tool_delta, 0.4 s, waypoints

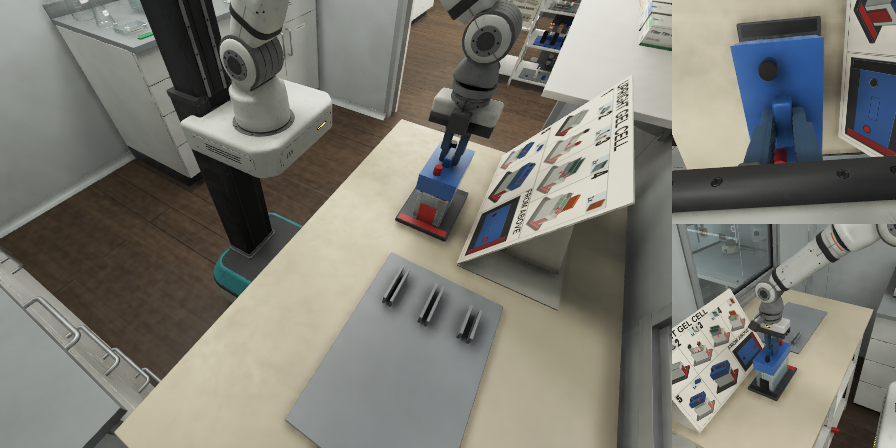R 232 395 517, 0 100 0, 86 0 -52, 15. Base. Camera 550, 0 76 65, 100 0 0

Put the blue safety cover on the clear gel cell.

R500499510500500500491 B500500500
